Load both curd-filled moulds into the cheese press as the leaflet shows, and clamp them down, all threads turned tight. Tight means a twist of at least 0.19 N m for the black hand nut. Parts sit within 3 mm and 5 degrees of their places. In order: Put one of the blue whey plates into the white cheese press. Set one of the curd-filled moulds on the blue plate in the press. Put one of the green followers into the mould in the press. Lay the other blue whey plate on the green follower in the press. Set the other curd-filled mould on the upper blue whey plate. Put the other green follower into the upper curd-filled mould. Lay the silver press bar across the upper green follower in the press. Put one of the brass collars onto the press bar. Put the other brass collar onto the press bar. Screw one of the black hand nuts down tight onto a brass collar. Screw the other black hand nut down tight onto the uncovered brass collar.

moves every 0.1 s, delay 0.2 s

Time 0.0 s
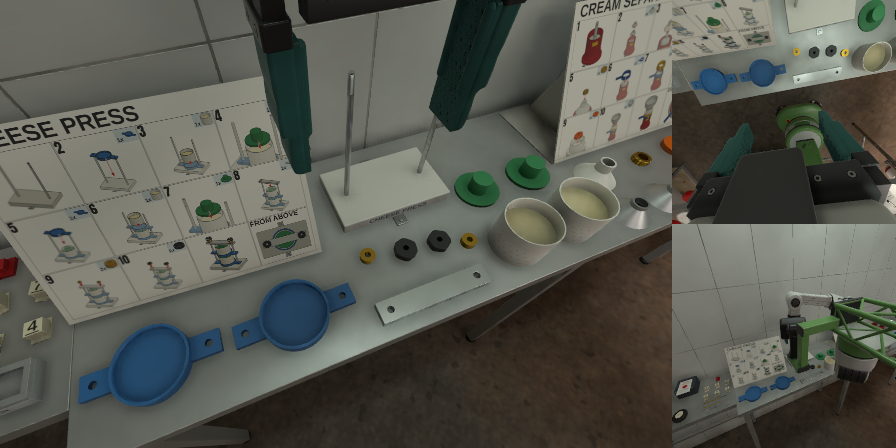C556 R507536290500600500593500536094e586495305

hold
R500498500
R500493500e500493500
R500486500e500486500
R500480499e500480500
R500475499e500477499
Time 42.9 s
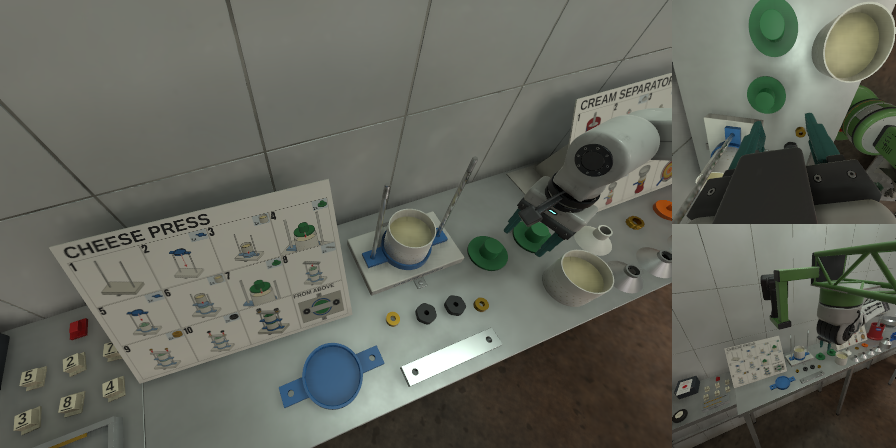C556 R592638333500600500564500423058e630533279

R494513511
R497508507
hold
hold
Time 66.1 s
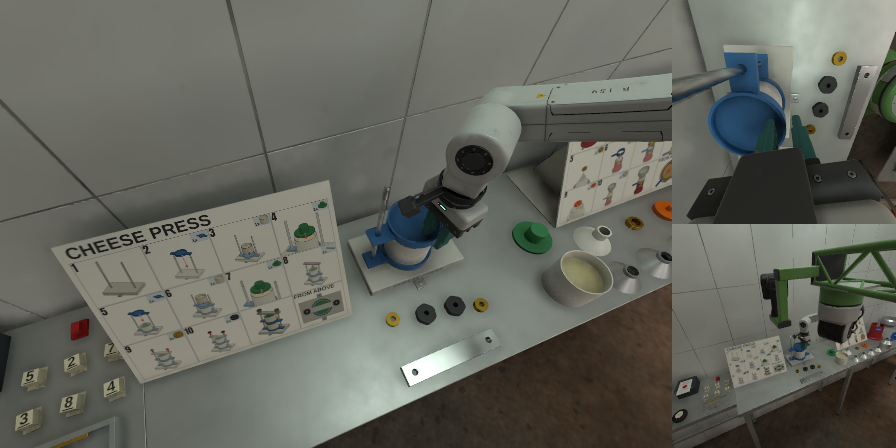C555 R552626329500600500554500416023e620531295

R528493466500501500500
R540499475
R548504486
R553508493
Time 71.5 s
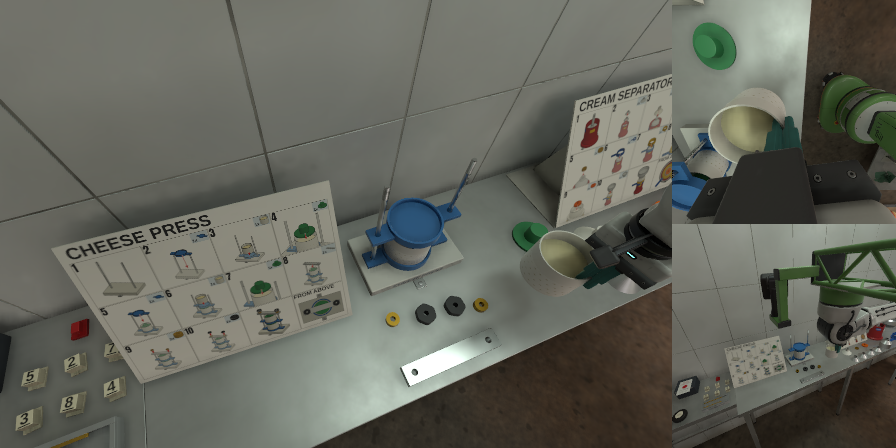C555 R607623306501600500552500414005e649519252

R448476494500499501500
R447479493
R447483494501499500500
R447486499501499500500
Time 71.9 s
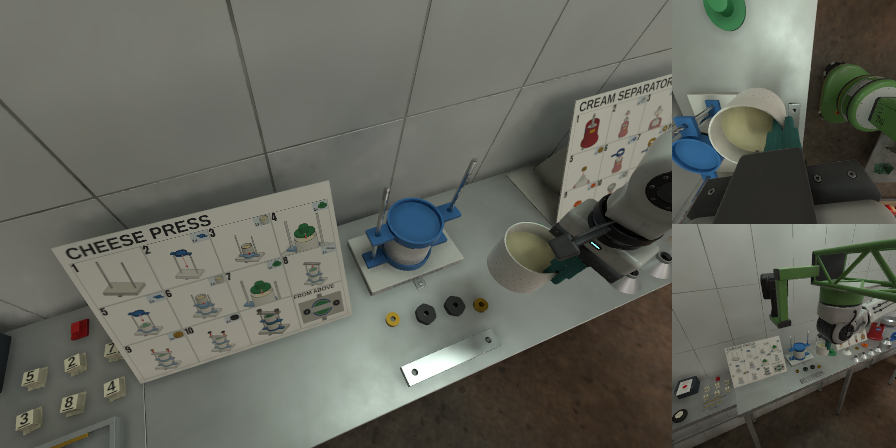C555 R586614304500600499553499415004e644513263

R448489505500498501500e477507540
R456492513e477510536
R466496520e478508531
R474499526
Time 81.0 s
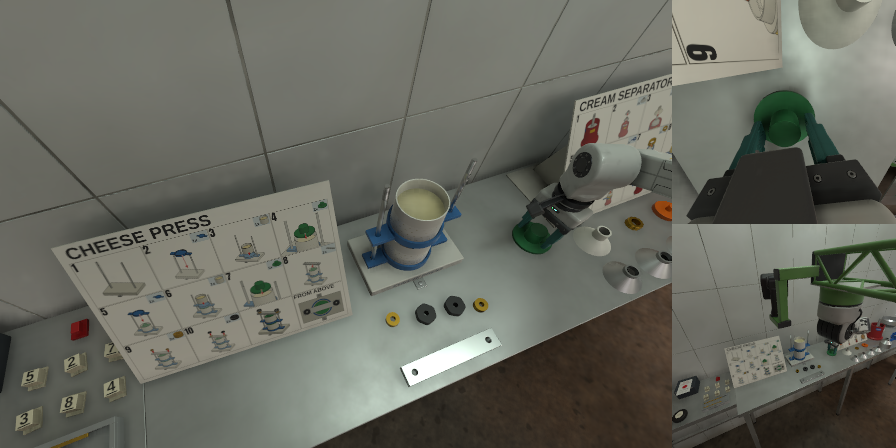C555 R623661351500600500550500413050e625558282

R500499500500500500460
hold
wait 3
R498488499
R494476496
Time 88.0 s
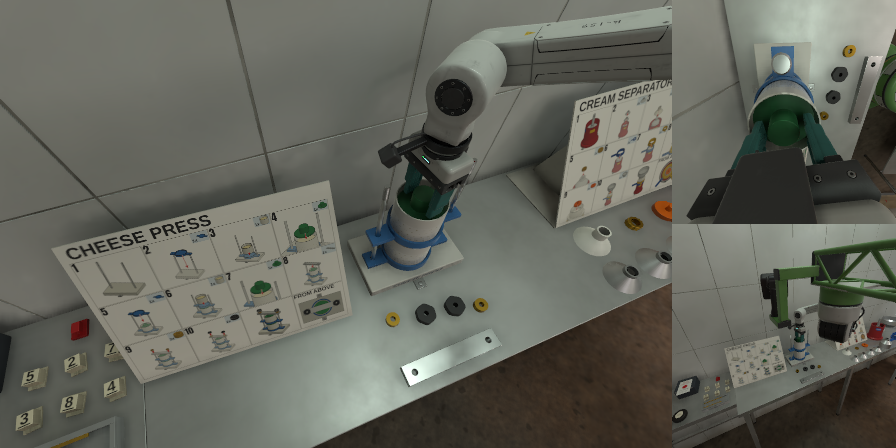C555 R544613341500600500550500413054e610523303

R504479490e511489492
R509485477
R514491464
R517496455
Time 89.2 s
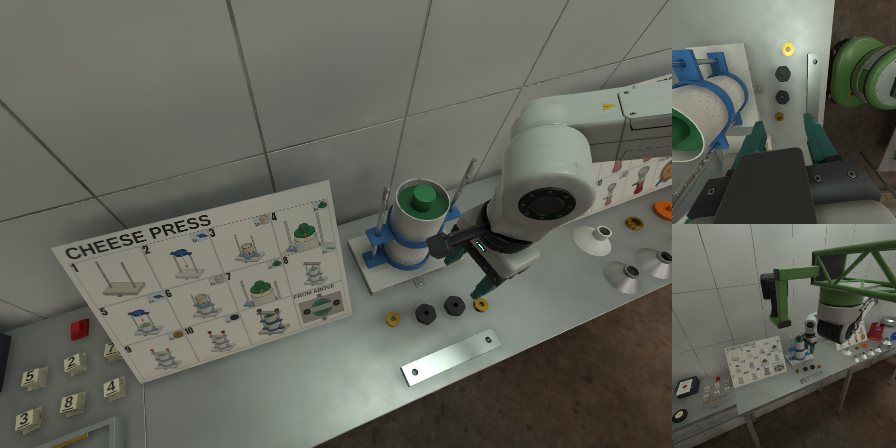C555 R557622301500600500544500410054e629524287

R507543469500505500500e506537489
R506537473500504500500e505534488
R505529478500503500500e503526490
R503520485e502519492
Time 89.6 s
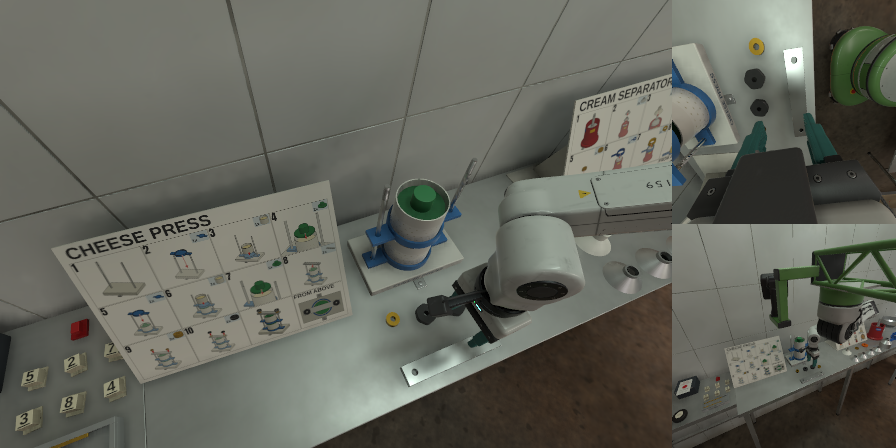C555 R560639288500600500537500407054e631539283

R502512490500501500500e501511495
R501505496e500505498
hold
hold
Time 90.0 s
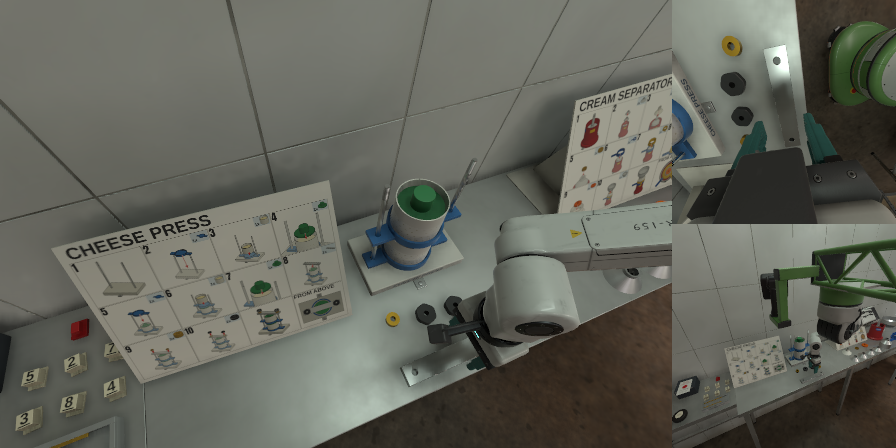C555 R561645284500600500536501407054e632544281

hold
hold
R500510499
R500521499
R500529500
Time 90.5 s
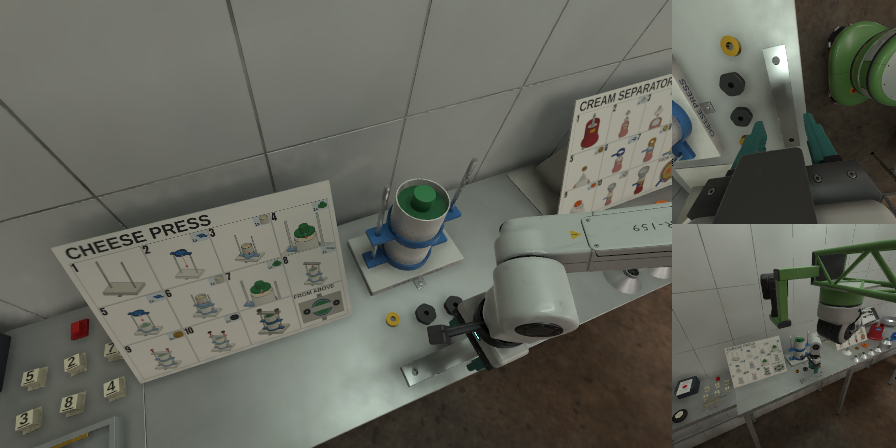C555 R561647284500600500536500407054e631545281

R500530500
R500528500
R500524499
R500518500500501500500
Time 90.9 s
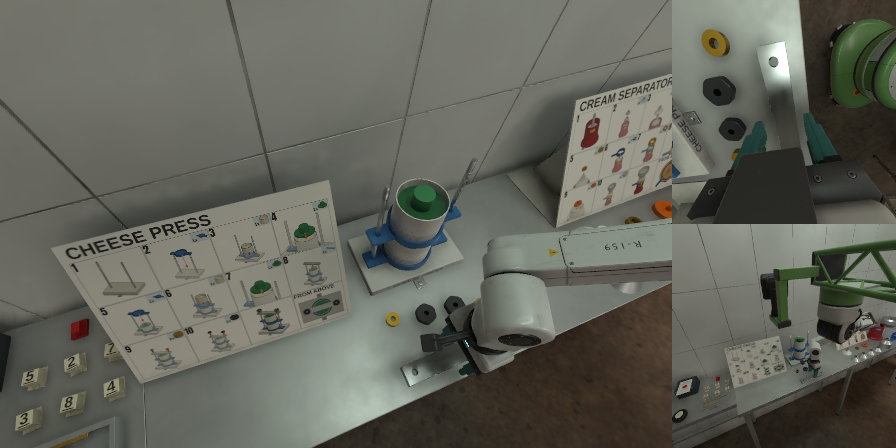C555 R561659284500600500536500407054e629553281

R500511500
R500505500500500500500
hold
R500500500
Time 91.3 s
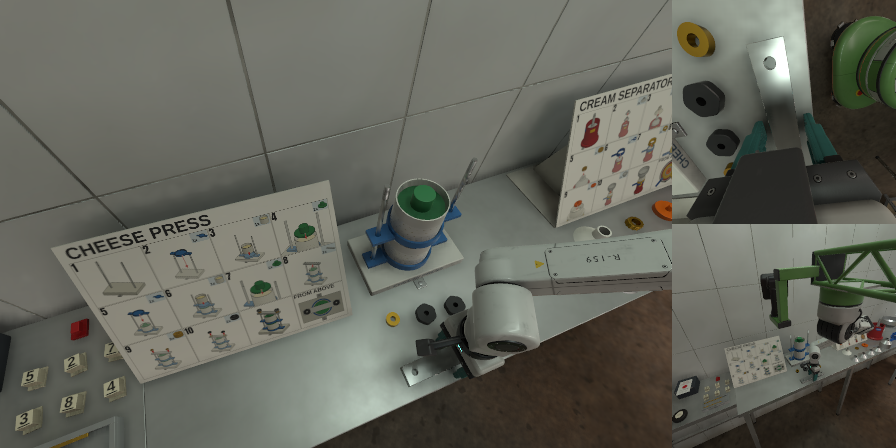C555 R560665284500600500535500406054e627557280

R500500500500500500460
R500500500500500500460
R500500500500500500460
hold
R500499500500500500460
R500499500500500500464
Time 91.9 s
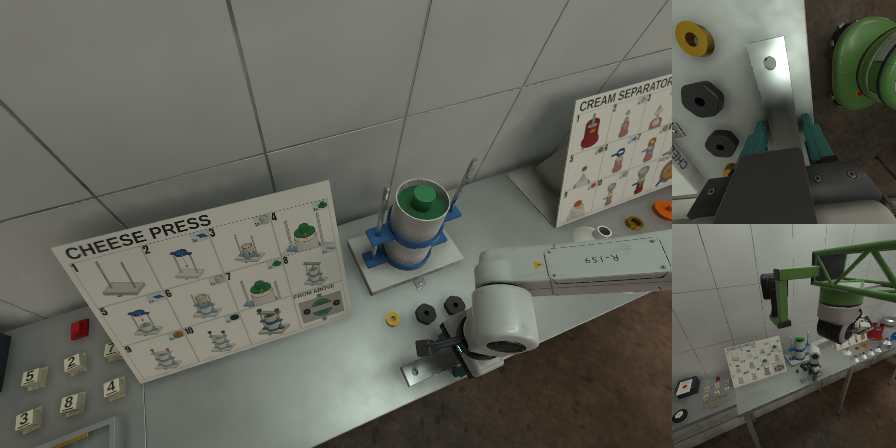C555 R561665284500600500535500406040e627557281

hold
hold
R500488501
R499476502e505486501
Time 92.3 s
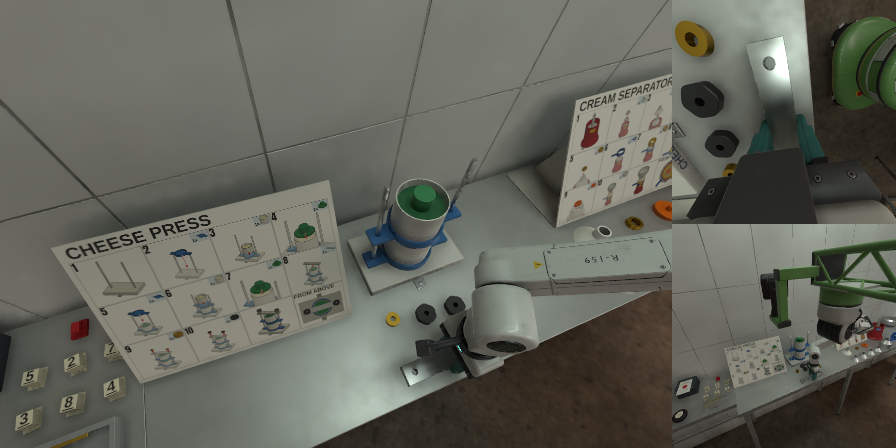C555 R561665284500600500535500406036e627557281

R497463507e506478503
R495456512
R493451516
R492449518
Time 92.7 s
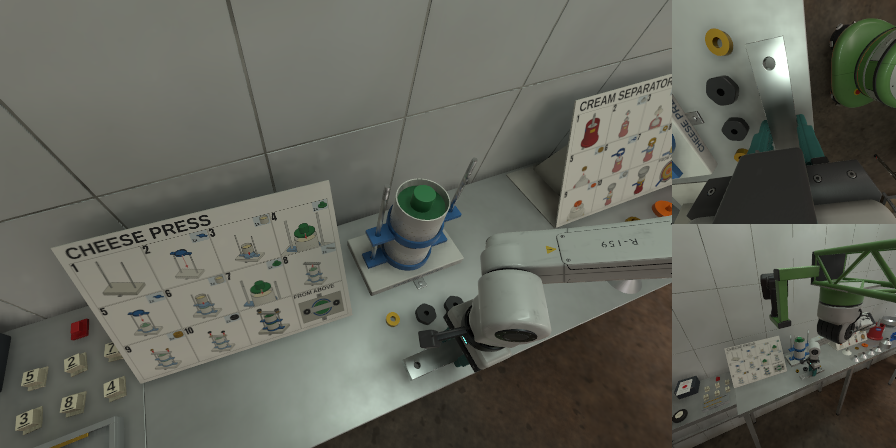C555 R559651287500600500535500406036e629548282

R492448519
R493448520e499464507
R492448520e499465505
R492448520e496465505
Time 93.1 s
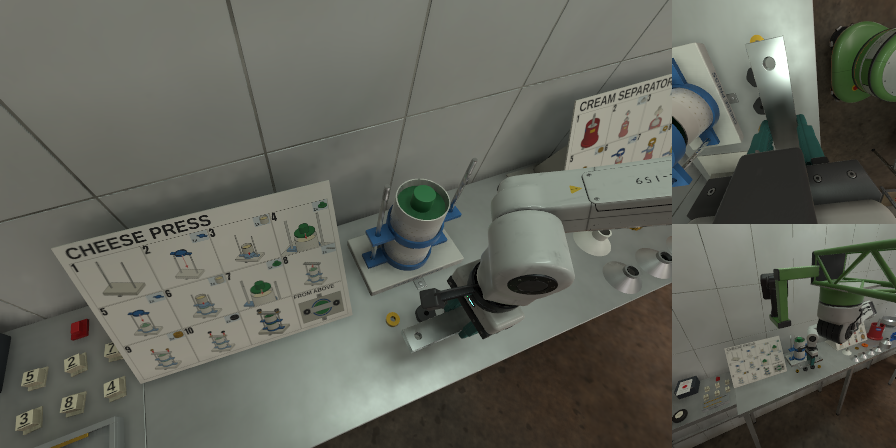C555 R556630294500600500535500406036e629532286

R492448519e496465503
R493449519
R493449520
R493450520
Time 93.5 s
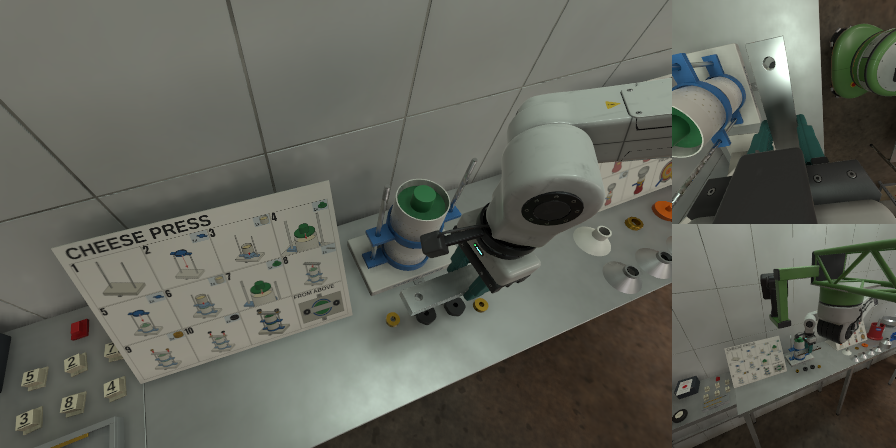C555 R553608303500600500535500406036e628518288

R493457517
R495465513
R497476509
R498485505
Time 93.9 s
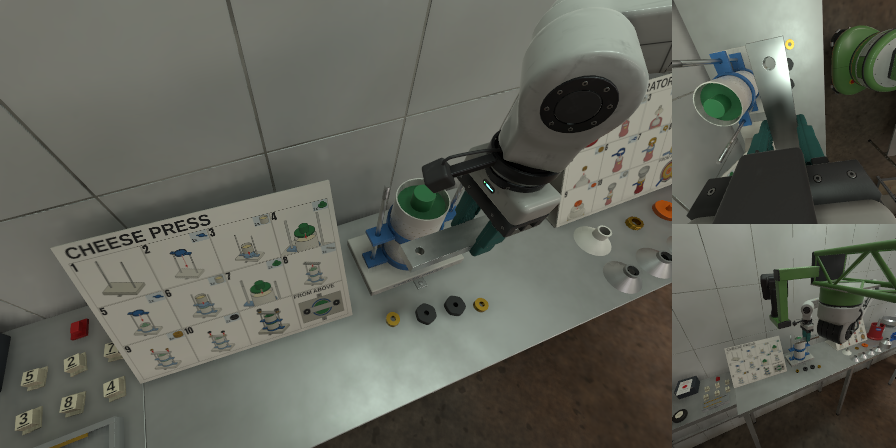C555 R550590310500600500535500406036e626506287

R499493502
hold
R500499500
hold
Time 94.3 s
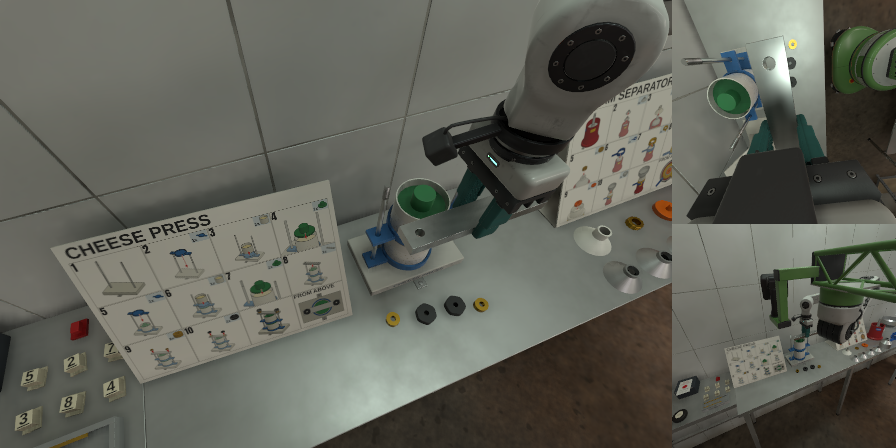C555 R550586311500600500535500406036e625504287

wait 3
R498501511
R496503522
R494505531
R494505533
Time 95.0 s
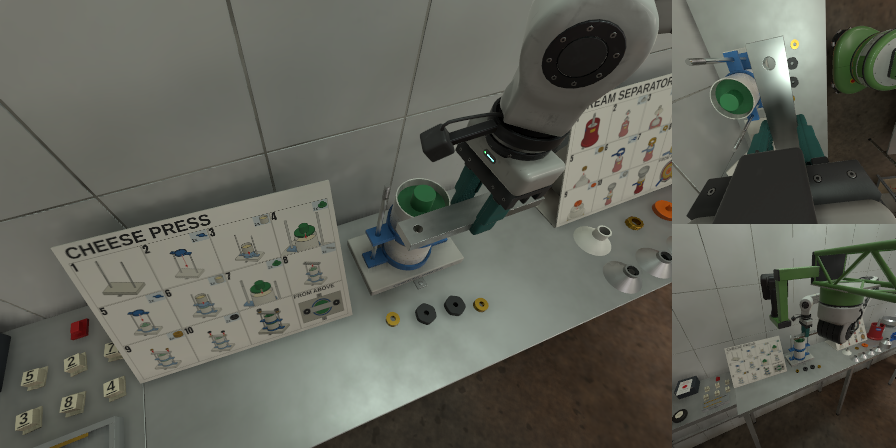C555 R549587316500600500535500406036e624506289

R494505535
R493506535
R493505534
R493505532
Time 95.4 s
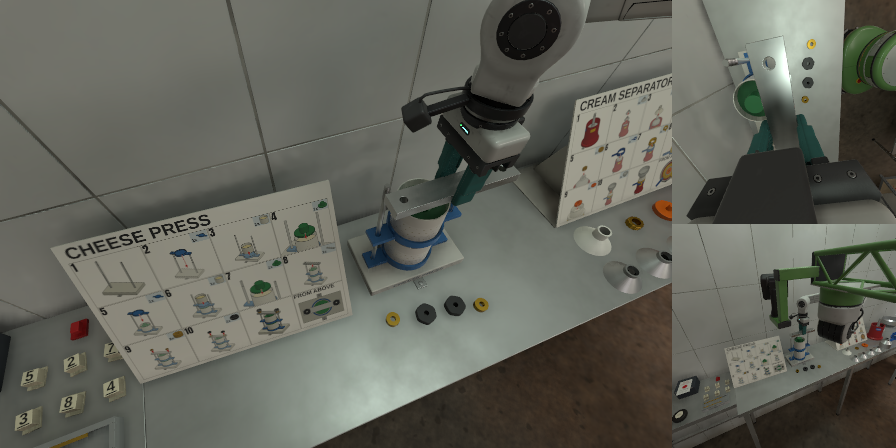C555 R546590330500600500535500406036e618510295

R495506524
R497507515
R499507507
R500508502
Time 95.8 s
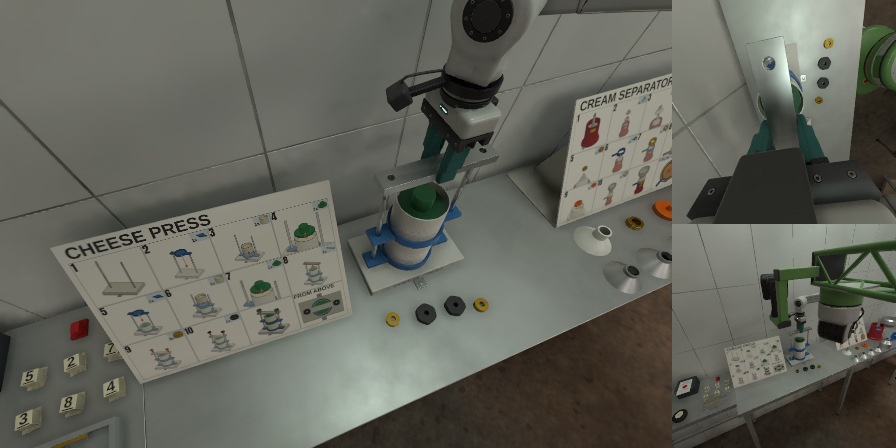C555 R544593341500600500535500406036e613513300

R500509500
R500509499
R500508500
R500507500
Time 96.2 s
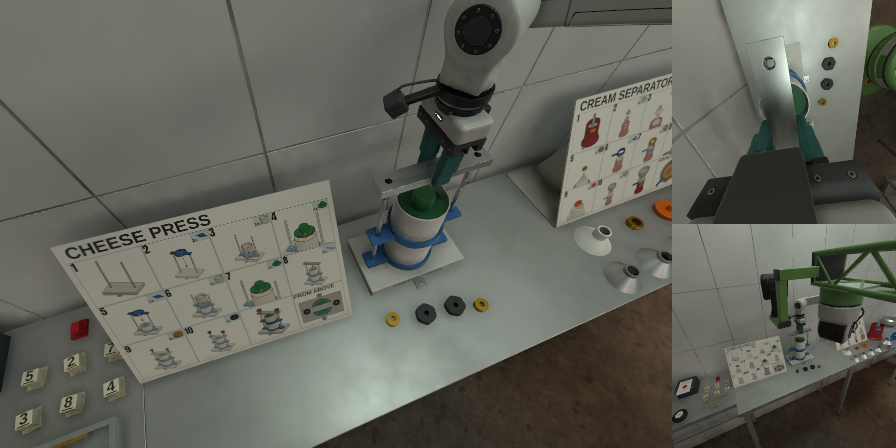C555 R544597341500600500535500406036e613516301

R500504500
hold
hold
hold
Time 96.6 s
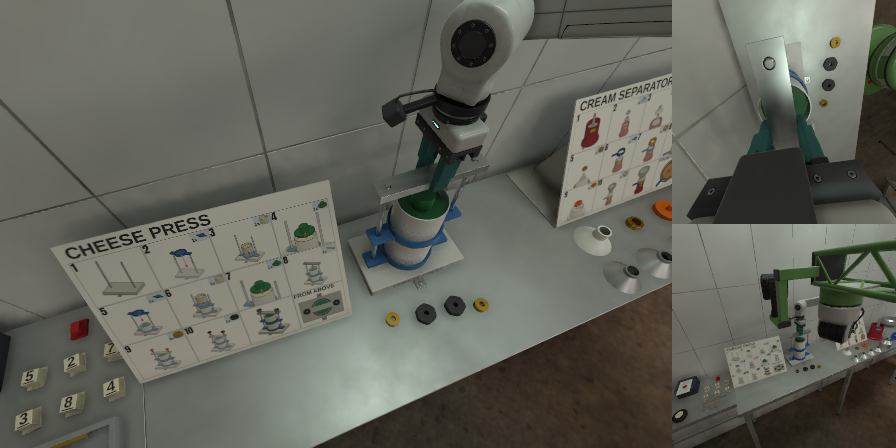C555 R544600341500600500535500406036e612517301

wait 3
R500500499
R500502499
R500503499
R499504500
R499504500
R500504500
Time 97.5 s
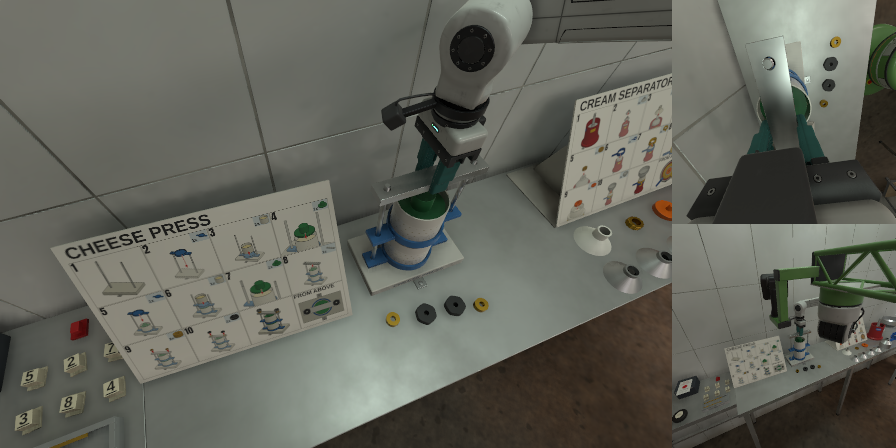C555 R544601341500600500535500406036e612518301

R501504500
R500504499
R500504499
R500503499
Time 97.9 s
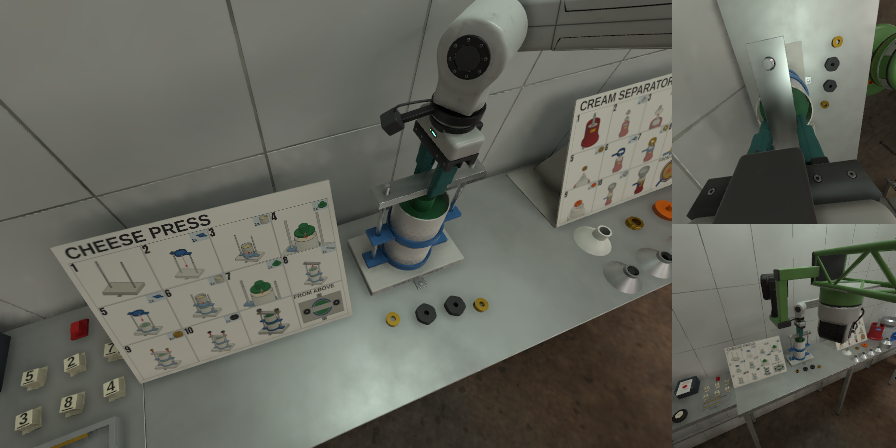C555 R544604341500600500535500406036e612519301

R500504500
R500504500
R500504500
R500504500
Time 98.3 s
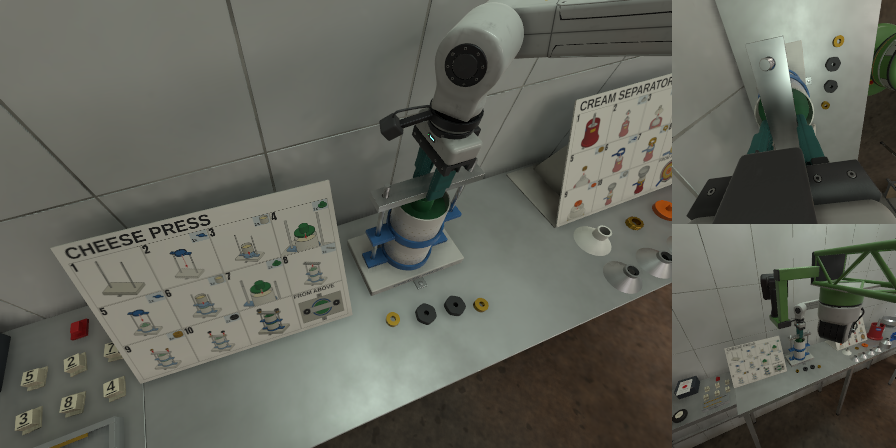C555 R544606341500600500535500406036e612521302

R500504500
R500504500
R500502500
hold
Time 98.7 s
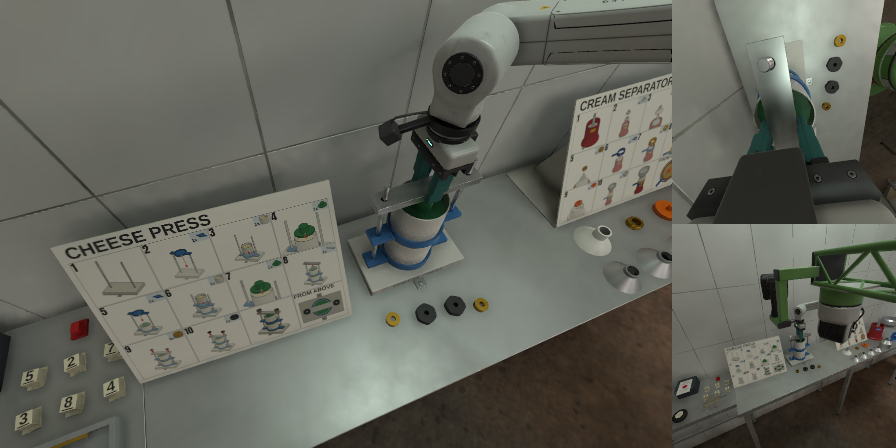C555 R544608341500600500535500406036e612522302

R500499499
hold
hold
R500499500500500500514
hold
R500498500
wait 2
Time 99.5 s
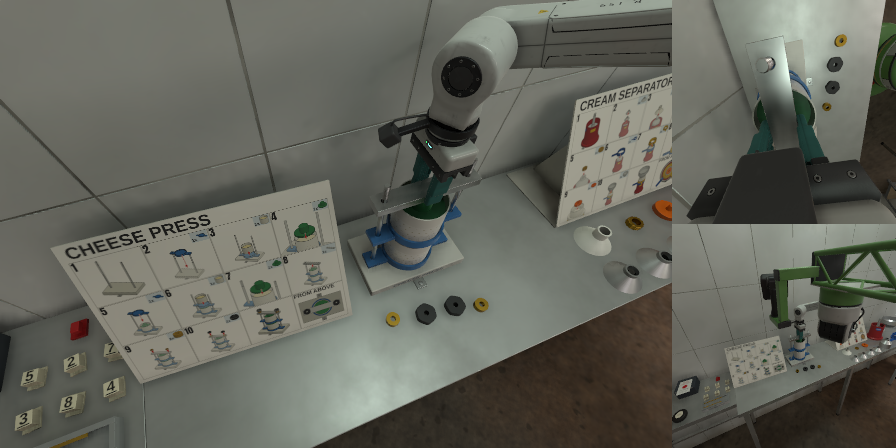C555 R544608341500600500535500406036e611522302

hold
hold
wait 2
R500489499
R501479497
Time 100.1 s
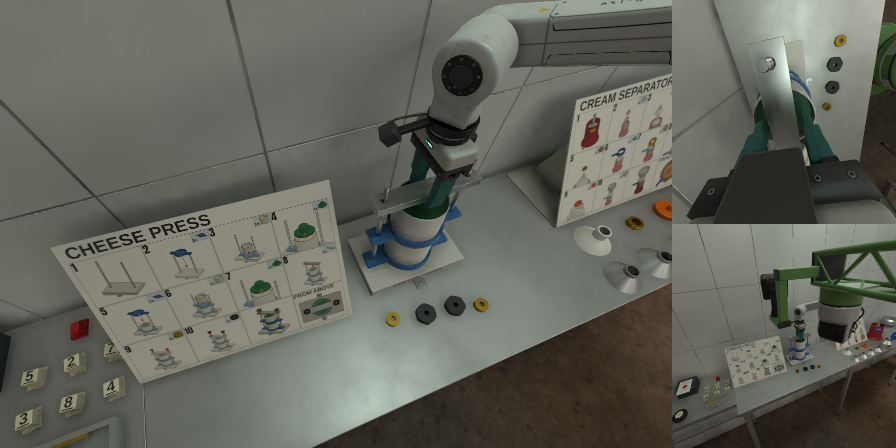C555 R544608341500600500535500406050e611522302

R505479487
R509486475500500500496
R513492463
R514497456
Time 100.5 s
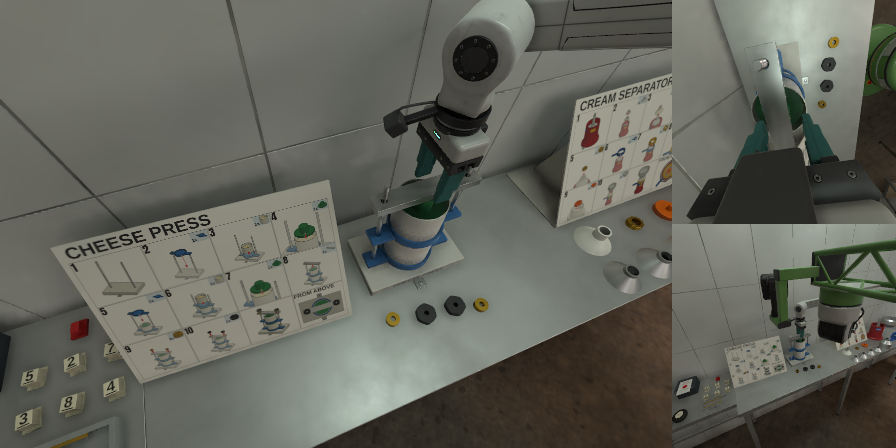C555 R546601336500600500535500406050e615517299

R510504461500500500500
R504509470
R500513479500500500500
R498515483501500500500
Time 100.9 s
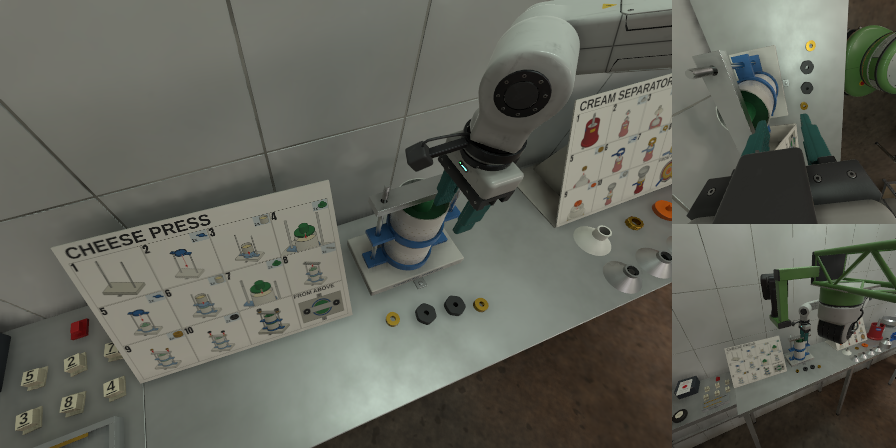C555 R550602320500600501535501406046e622514293

R493524482501500501500
R488535479502500501500
R483545479502500501500
R480549482502501501500
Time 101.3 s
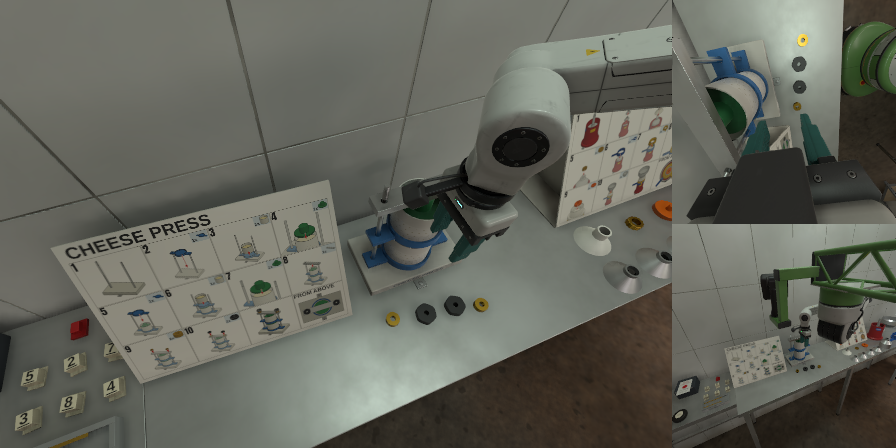C555 R547612313499600503535503406046e622520294

R479550484502501501500e482544512
R479549485503500501500
R481543486
R485535489502500501500
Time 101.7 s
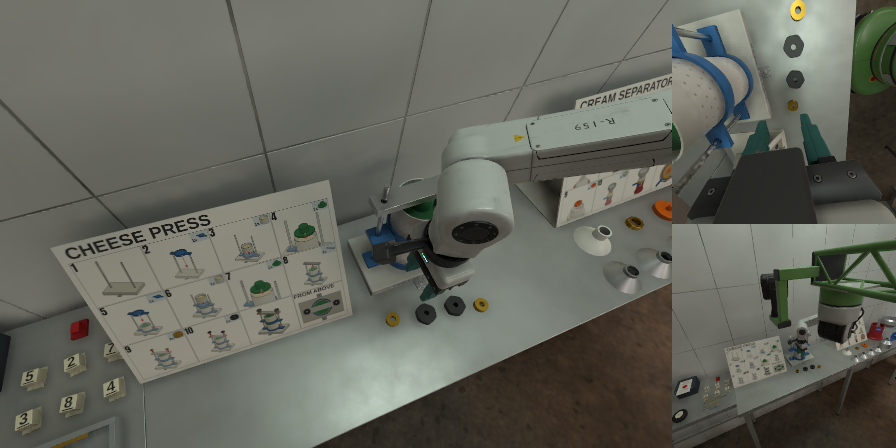C555 R539633305498600506534507406046e614538299

R490523492
R494513495
R497506498
hold
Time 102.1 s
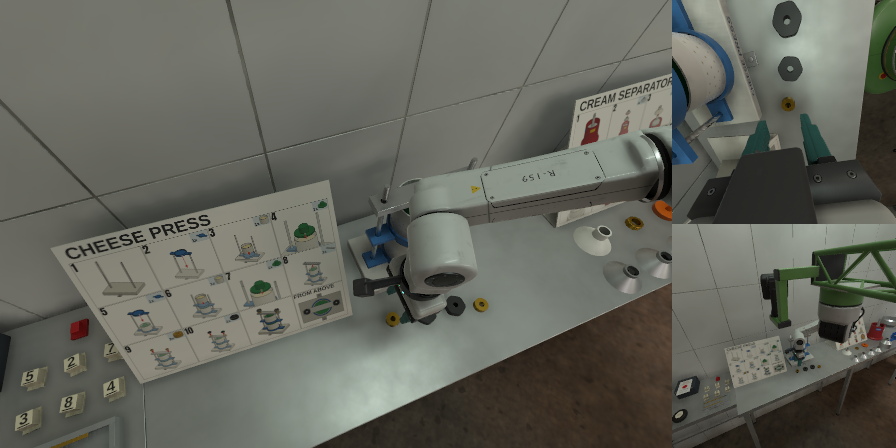C555 R534644302497600508534508406046e609547301

hold
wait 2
R500510500
R500521500
R500529499
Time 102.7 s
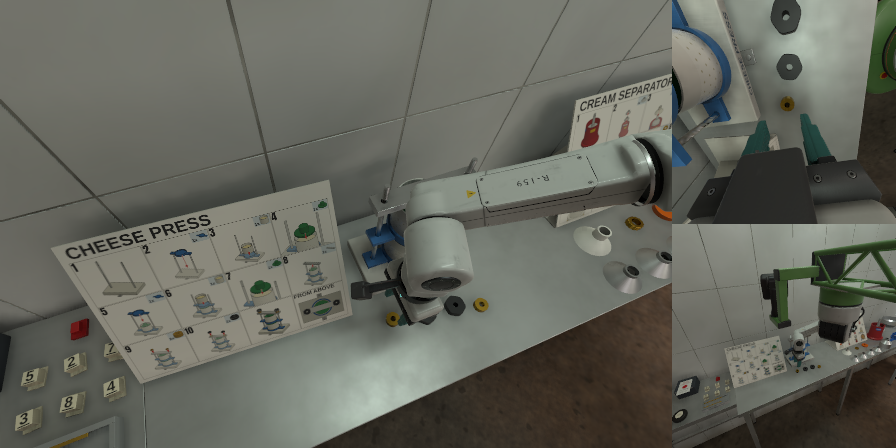C555 R534645302497600508534509406046e608548301

R501531499
R500529500
R500524500
R500517500
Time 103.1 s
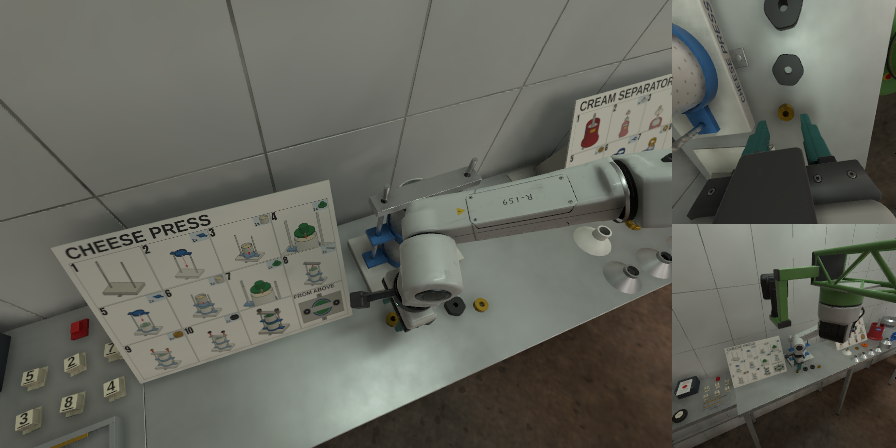C555 R534657302497600508534508406046e606556299

R500511499
R500505500
R500502500
hold
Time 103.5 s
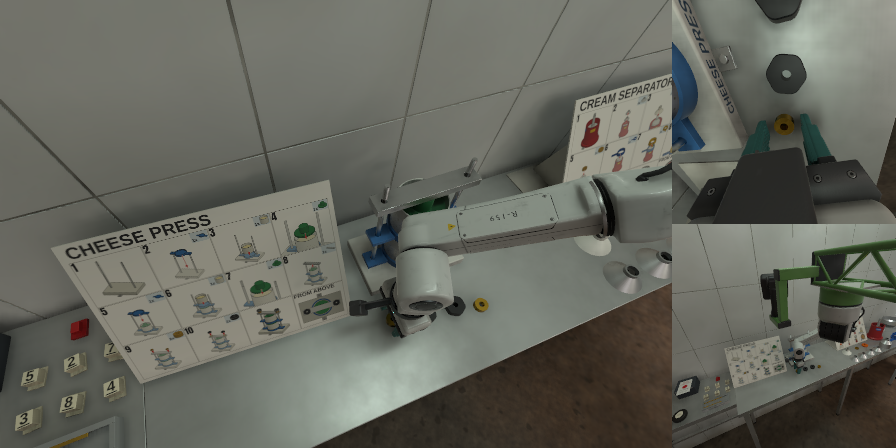C555 R534664302497600508534508406046e604559299

R500499500500500500460
R500499500500500500460
R500500500500500500460
hold
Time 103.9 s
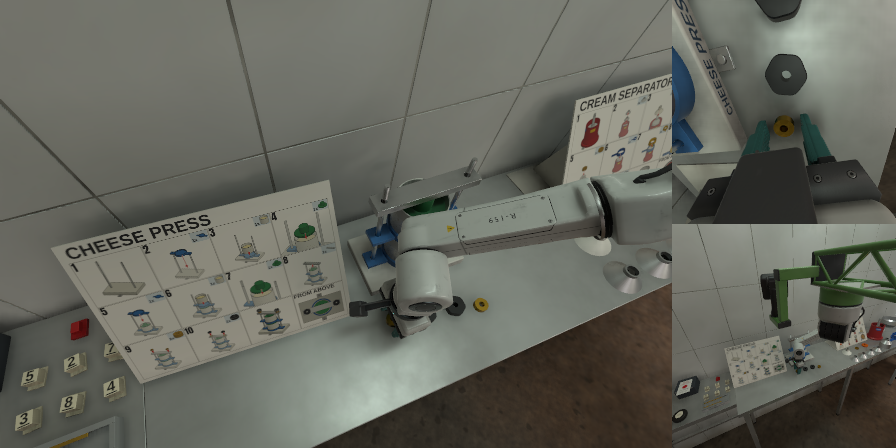C555 R534664302497600508534508407046e604559299

hold
R500499500500500500460
hold
hold
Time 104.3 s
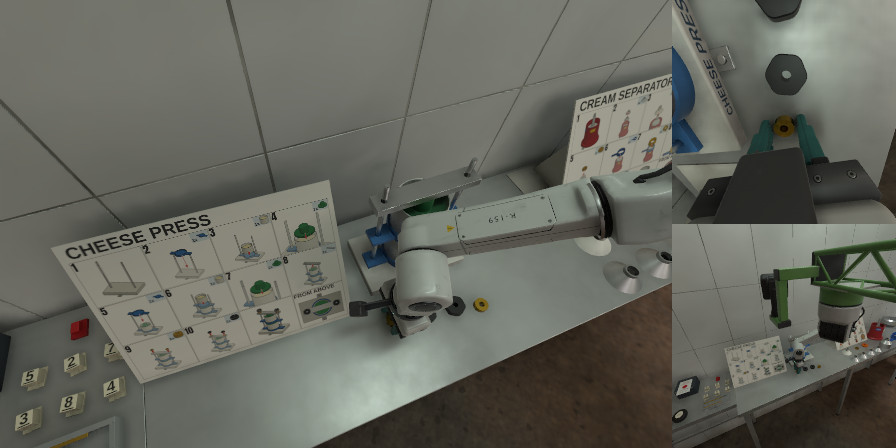C555 R534664302497600508534508407028e604559299

R500500500
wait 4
R500489500e504496499
R500477501
R501466505
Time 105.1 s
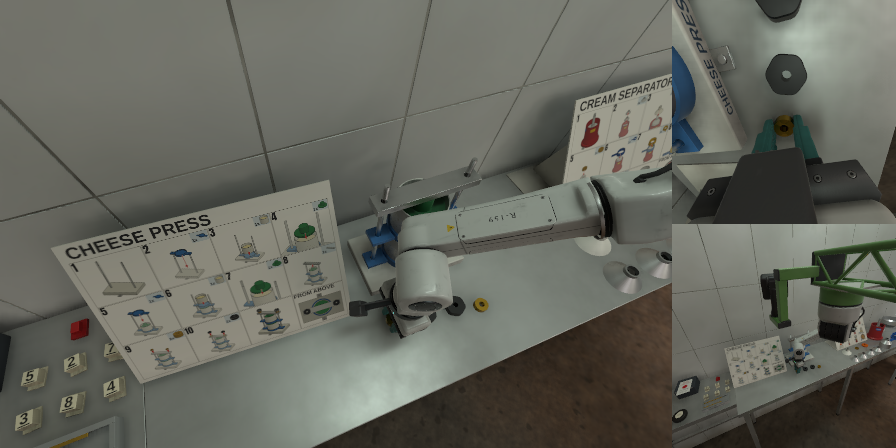C555 R534664302497600508535508407027e605559299

R501459509
R501453513
R501450515
R501449515e507465503
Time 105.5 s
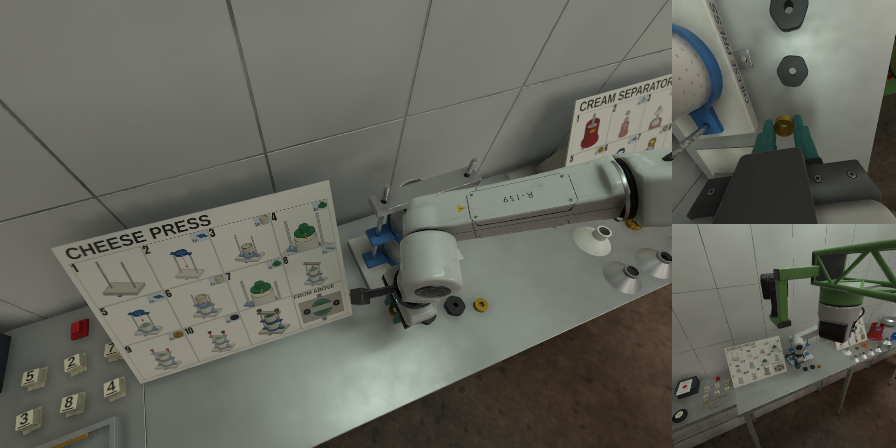C555 R534649304497600508534509407027e608548301

R501448515e508468500
R500448515e507466500
R500449516
R501449516
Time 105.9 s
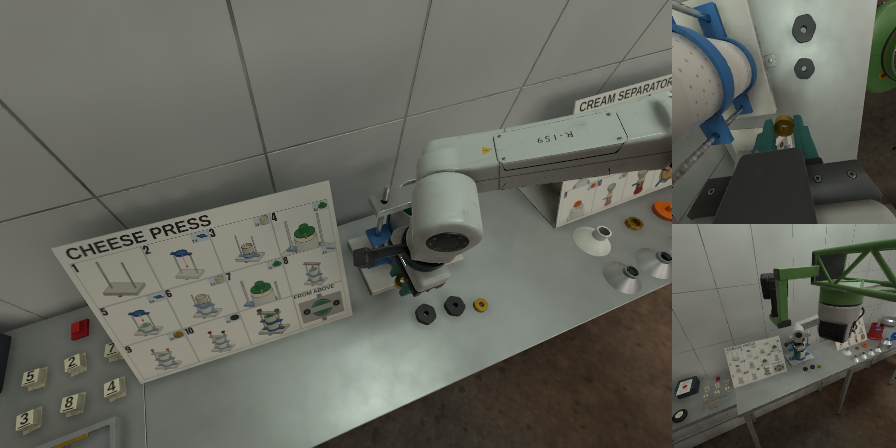C555 R534628311497600508534508406027e612533302

R501449515
R501449515
R500451517
R498459524
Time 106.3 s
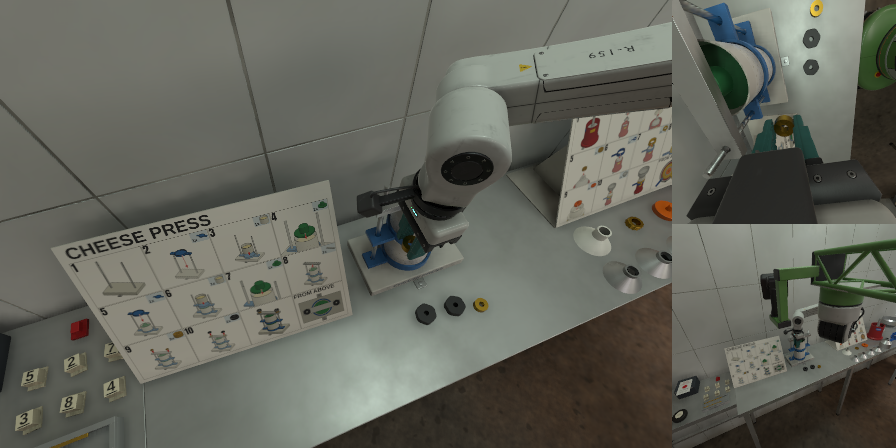C555 R535606317497600508534508406027e614518300

R495470530
R493484531
R493496529
R494502522
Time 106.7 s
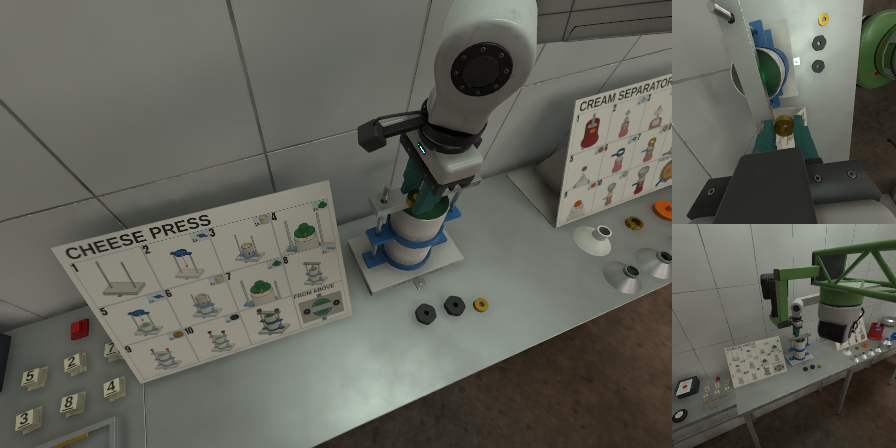C555 R533590328497600507534508406027e611511301

R497503514
R498501506
hold
R500500500
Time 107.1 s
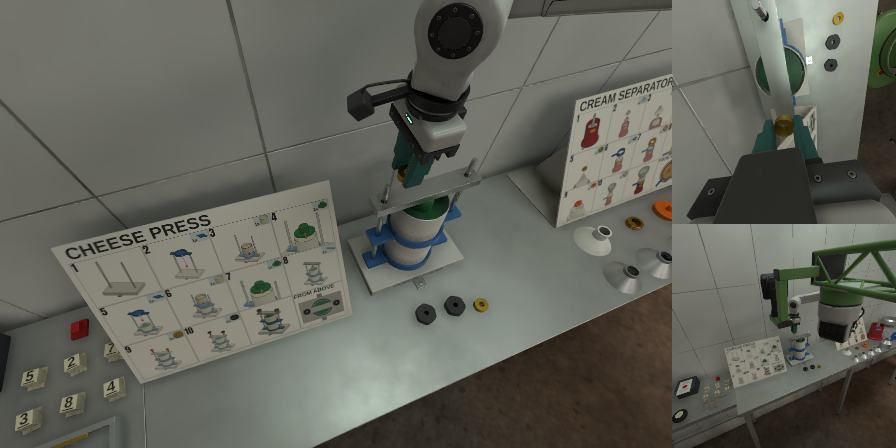C555 R531591336497600507534508406027e608513303

hold
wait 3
R492500497
R484502494499500499500
R483504494
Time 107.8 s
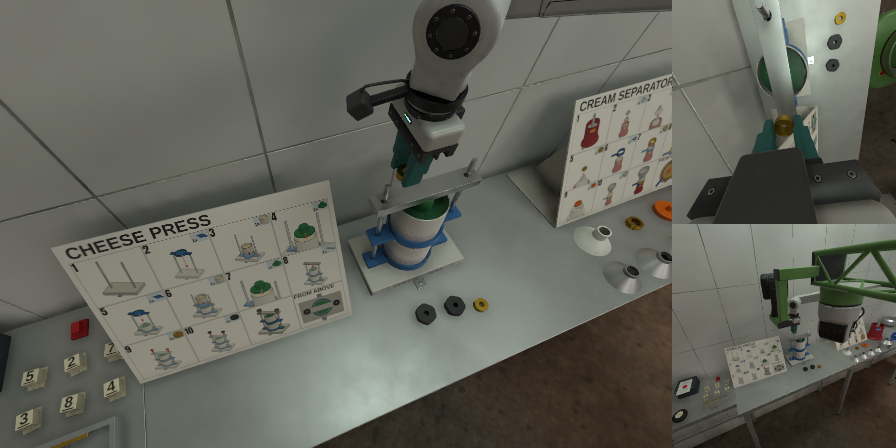C555 R531591336497600508534508406027e607513304

R488505496
R494506497499500500500
R498508499
R500509500
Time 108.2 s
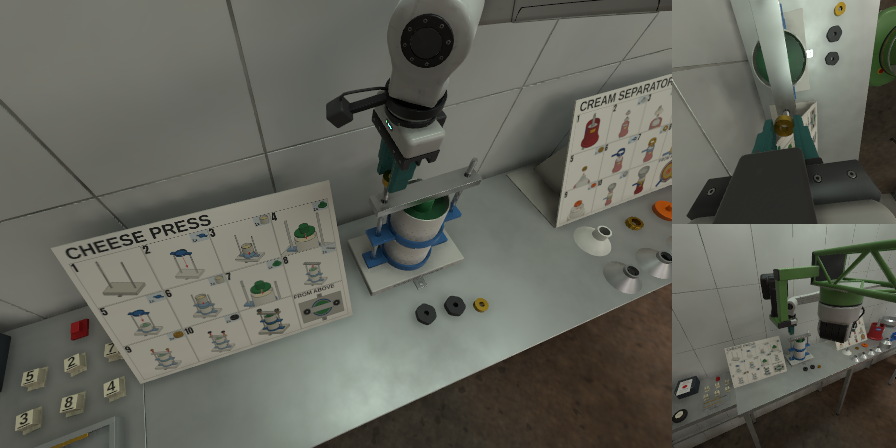C555 R525593334498600507534507406027e603514306

R500508500
R500507499
R500507500
hold
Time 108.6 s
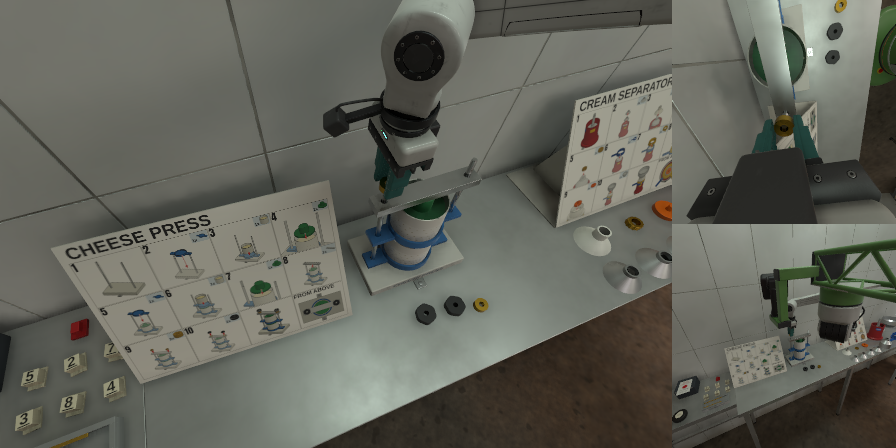C555 R525597334498600506534506406027e602516307

R500501500
hold
hold
hold
hold
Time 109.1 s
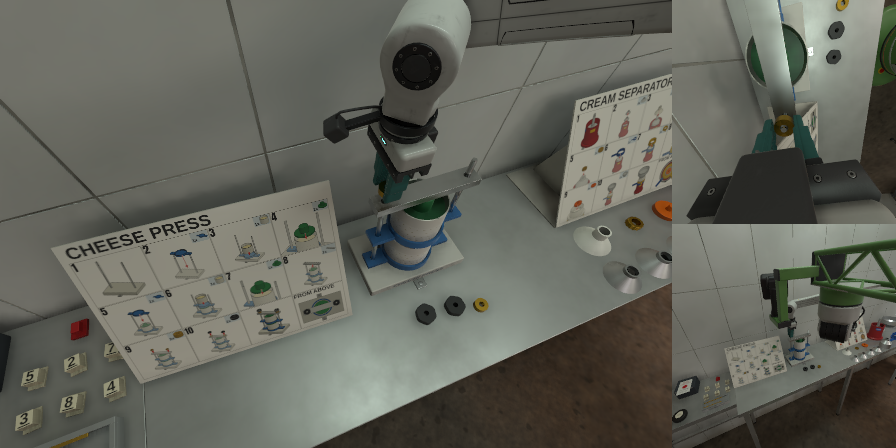C555 R525598334498600506534506406027e602517307

hold
R500501500
R500503500
R499505500500500501500
R500505499
R500505499
R500505500
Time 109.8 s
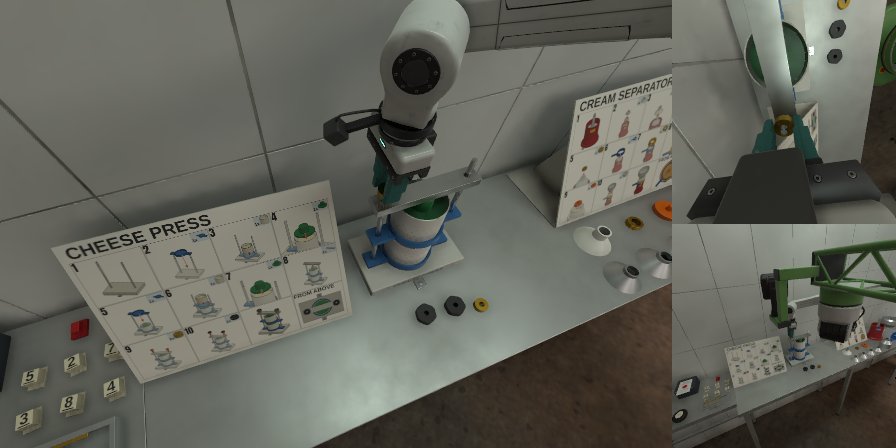C555 R525600334497600506534507406027e602518307

R500506500
R500506500
R500505500
R500505500
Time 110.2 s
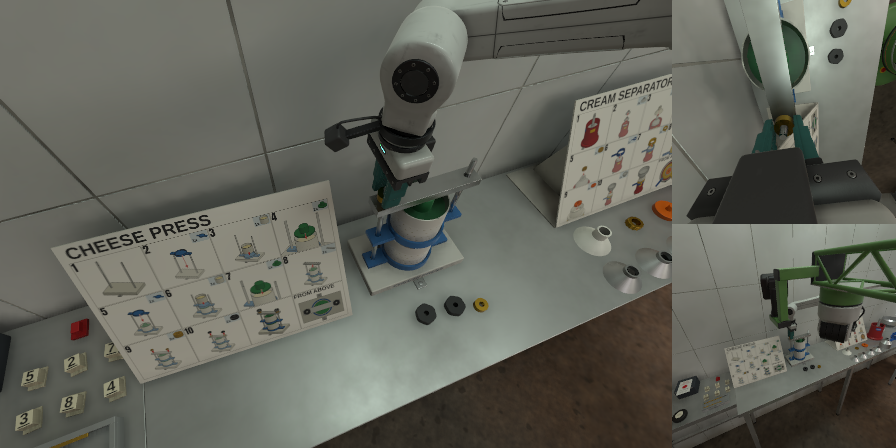C555 R525603334497600506534507406027e602520307

R500504500
hold
hold
R500499499500500500517
